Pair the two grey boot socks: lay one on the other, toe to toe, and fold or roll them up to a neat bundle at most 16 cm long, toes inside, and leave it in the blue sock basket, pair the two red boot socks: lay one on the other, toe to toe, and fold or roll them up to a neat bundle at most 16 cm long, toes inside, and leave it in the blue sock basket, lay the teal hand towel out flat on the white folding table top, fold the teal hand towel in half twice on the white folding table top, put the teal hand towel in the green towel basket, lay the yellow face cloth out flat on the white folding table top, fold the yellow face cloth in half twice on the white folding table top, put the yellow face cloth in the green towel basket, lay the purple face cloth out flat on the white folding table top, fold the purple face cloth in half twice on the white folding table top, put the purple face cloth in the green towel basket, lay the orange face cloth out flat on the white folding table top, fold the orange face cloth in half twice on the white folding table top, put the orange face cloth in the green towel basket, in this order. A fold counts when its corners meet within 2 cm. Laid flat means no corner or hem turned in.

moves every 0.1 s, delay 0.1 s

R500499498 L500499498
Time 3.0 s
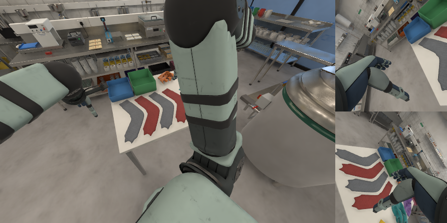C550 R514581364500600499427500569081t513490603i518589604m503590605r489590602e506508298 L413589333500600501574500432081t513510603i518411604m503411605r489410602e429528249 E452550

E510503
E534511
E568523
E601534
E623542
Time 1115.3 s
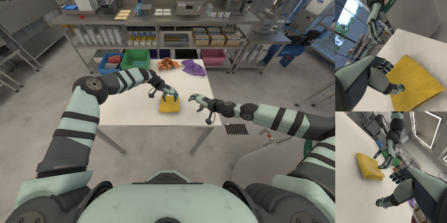C556 R535632350476592532445460573065t512500605i518578605m503578605r490579602e612570276 L499639368504600501400504499052t513493604i518429605m503429605r489428602e438564314 E500556

R497504476507506505500 L500510498
R495504476507505504500 L499511498500501500500
R494505477506504504500 L499510499
R494506480506503504500 L499508499500501500500
R494506483506503503500 L499506499
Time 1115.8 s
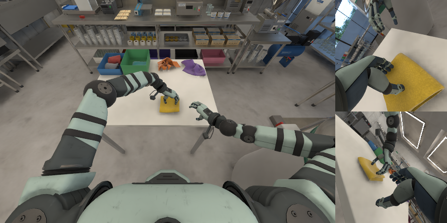C556 R533634338473585545457448573065t512500605i518578605m503578605r490579602e615578269 L500645368502600500400502504052t513493604i518429605m503429605r489428602e442569314 E500556

R494504488504502502500 L499505498
R495502493502501501500 L499503499
R497500496501500501500
hold
hold
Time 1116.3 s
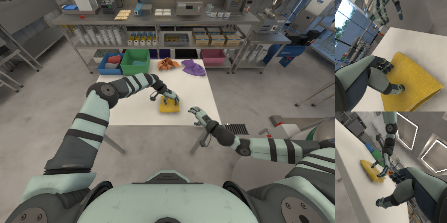C556 R531636333472581551461442571065t512500605i518578605m503578605r490579602e615583270 L500647368502600500400502505052t513493604i518429605m503428605r489428602e443570315 E500556

hold
hold
hold
R498500500
hold
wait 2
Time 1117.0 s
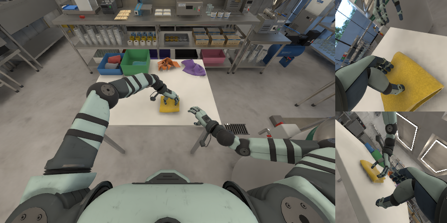C556 R531636333471581551461442571065t512500605i518578605m503578605r490579602e614583270 L500647368502600500400502505052t513493604i518429605m503428605r489428602e443570315 E500556

L499500498500498500500i499499500
L498500496500496500500m501499500
L498500494500493500500
L498501493500490500500
L498501491500488500500
L498501490500486500500i501500500e481497498
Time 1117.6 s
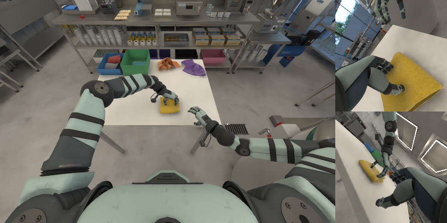C556 R531636333471581551461442571065t512500605i518578605m503578605r490579602e614583270 L500647367502600500400502495053t512493604i517428605m504428605r490428602e438568314 E500556

L498501489500485500500t500500501m500501501e482498498
R499499499 L497501489499485500500e484499498
L497501490499485500500m500501500
L498502490500485500500t501501500
L498501490500486500500i500501501r500501500
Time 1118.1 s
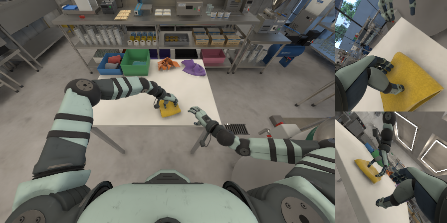C556 R531636333471581551461442571065t512500605i518578605m503578605r490579602e614583270 L499647362502600501405502469052t511492605i518428605m504428606r490428602e430566313 E500556

L498501489500486500500t502495499i500505500m500503499r500504500
L498501490500485500500t502487499i500508500m500505500r500506500
L498501490500485500500t502486499i500510499m500506500r500506500
L498501490499485500500t501490499m500506500r500507500
L498501490499485501500t501496499i500506499m500506499r500508500
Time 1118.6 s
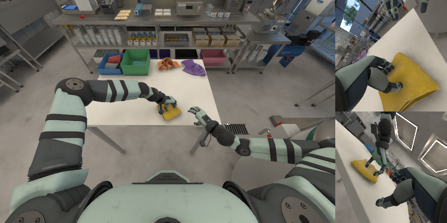C556 R531636333471581551461442571065t512500605i518578605m503578605r490579602e614583270 L499647358502600502416503446039t512484604i518434605m504432605r490433602e425564312 E500556

L498501490500485501500t501499500i500504500m500505500r500508500
L498501490500485500500t501501500
L498501490500485500500r500504500e502503501
L498501489500485500500t500501500m500502500r500503500
L498502489500485500500
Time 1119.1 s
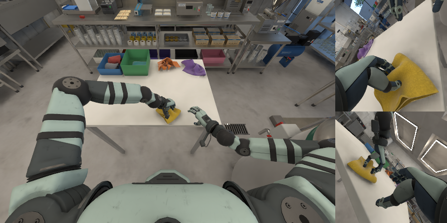C556 R531636333471581551461442571065t512500605i518578605m503578605r490579602e614583270 L498647354502600502434502425031t512482604i518439605m504437605r490442602e425563312 E500556

L498501490500485500500r500502500
L498501490499485501500t501501500
L498502490499485501500
L499501490500485500500
L499501490500485500500
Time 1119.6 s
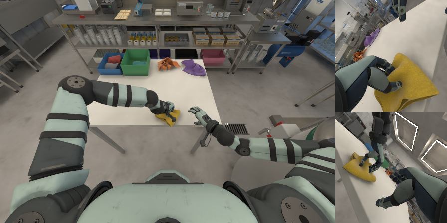C556 R531636333471581551461442571065t512500605i518578605m503578605r490579602e614583270 L498647349501600502456502410032t512483604i518439605m504438605r490443602e429562313 E500556

L498501490500485500500
L498501490500485501500e519505503
L498501489500485501500
L498502490500485500500
L499501490499486500500r500501500
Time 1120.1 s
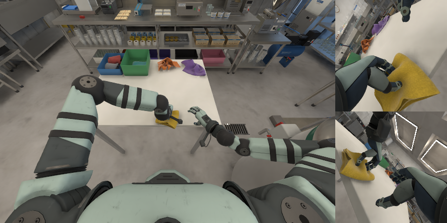C556 R531636333471581551461442571065t512500605i518578605m503578605r490579602e614583270 L497647345500600502482502402032t513484604i518439605m504439605r490443602e438563314 E500556

L499501491499488500500e520499500
L499501494500491500500e517496499
L498501496500494500500e513493498
hold
hold
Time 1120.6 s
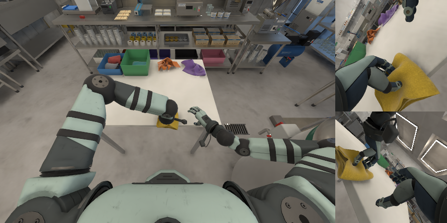C556 R531636333471581551461442571065t512500605i518578605m503578605r490579602e614583270 L497647342501600502500502400032t513484604i518439605m504439605r490444602e446561313 E500556

hold
L499502499499499501500t500501500i500499500m500499500r500499500
Lt500505501i500494501m500495501r500492500e507497499
L500502500499498500500t500510501i500489501m500490501r500486500
L499502500500498500500t500510500i500488500m500489500e508494498
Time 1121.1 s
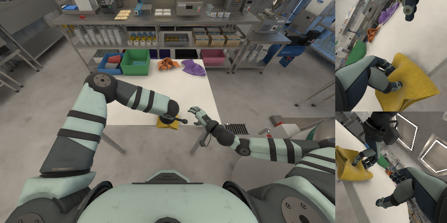C556 R531636333471581551461442571065t512500605i518578605m503578605r490579602e614583270 L497647342500600502501502400037t512486604i518437606m504436605r490440602e448560313 E500556

L499503501500498500500t500509500i500489499m500490500r500487499e506498499
L500502501499498500500t500508500i500491499m499492500r500493500
L500502501499498500500i500493499r500496500
L500502500499498500500t501506500i500494500m499495500
L499502500500498500500m500496500
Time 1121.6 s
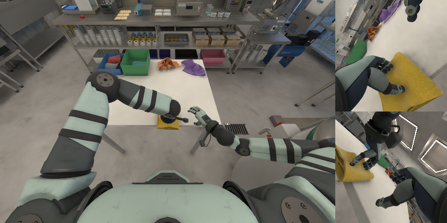C556 R531636334471581551461442571065t512500605i518578605m503578605r490579602e614583270 L498647343500600501505501400057t512495605i518425605m503426605r490425602e450558313 E500556

L500502500500497500500i500497500
Lt501501500i500499500r500501500
L500501500499498500500t501492500i500505500m500502500r500505500
Lt502484499i500509500m500505500
L499502500500499500500t502479498i500512500m500507500
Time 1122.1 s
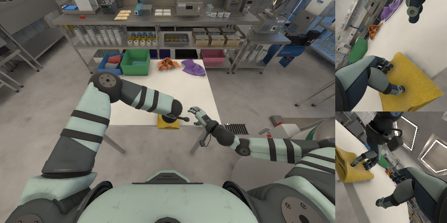C556 R531636334471581551461442571065t512500605i518578605m503578605r490579602e614583270 L498647343499600501509501400056t512494605i517426605m503425605r490428602e451559313 E500556

L499502499t501485498m500507500r500504500
Lt500493499i500508499m500507500r500507500
Lt500498500m500506500r500509500
Lt500501500
Li500503500r500505500
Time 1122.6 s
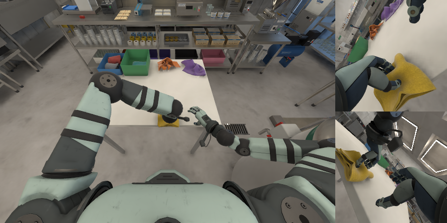C556 R531636333471581551461442571065t512500605i518578605m503578605r490579602e614583270 L498647343499600501509501400032t513480604i517436605m503434605r490437602e452559312 E500556

Lt500502500m500502500r500504500
Lt500502501i500501501
L499501498t500503501i500500501m500500501r499500500
L499500498t500509502i500494501m500494501r500492500e503497499
L499500498t500515501i500487500m500488501r500487501e504494498
L499499499t500516500i500486500m500486500r501486500e505494498
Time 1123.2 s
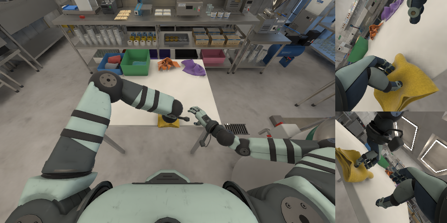C556 R531636333471581551461442571065t512500605i518578605m503578605r490579602e614583270 L498647343499600501509501400040t513486605i517434606m503433605r489436603e452558312 E500556

Lt500514499i500487499m500488499r500487499e503495498
L499499499t500511499i500491499m500492499
L499497499t500509499m501494500
L499494499500501499500m501496500
L499493499t500501500m500499500r500501500
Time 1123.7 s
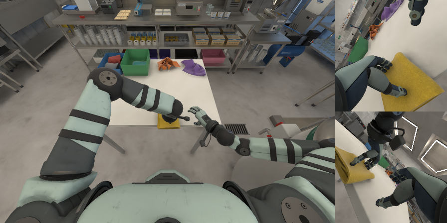C556 R531635333471581551461442571065t512500605i518578605m503578605r490579602e614583270 L498646343499600501509501400072t513503604i517419605m503419605r489421602e453555311 E500556

L499492499501501500500t500488501i500506501m500505500r500504500
L499491499501502500500t501475500i500514501m500509500
L497488498502504500500t501466497i500520501m500511500r500503500
L495485498503506500500t500506499i500498499m500499500r500497500
L494484497504506500500i500491499
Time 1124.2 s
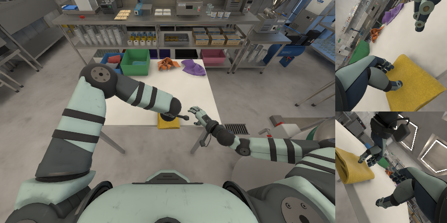C556 R531635333471581551461442571065t512500605i518578605m503578605r490579602e614583270 L497641343500600503504503400036t513478604i517433606m504427605r490425602e451552311 E500556

L495487498503505500500
hold
hold
hold
hold
hold
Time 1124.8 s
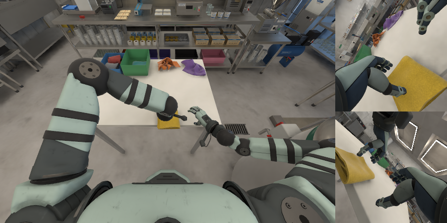C556 R531635333471581551461442571065t512500605i518578605m503578605r490579602e614583270 L496637342500600506498506400066t513500604i517422605m504421605r489421602e447548310 E500556

L498500498
hold
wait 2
R498499499t500496500i500504500m500504500r500503500 L497499498501501500500t500503500i500497500m500498500r500497500
R497499498501500500500r500504500 L495499497502503499500t500504500i500496500m500496500r500496500
R495499497 L492498495504507499500t500504500
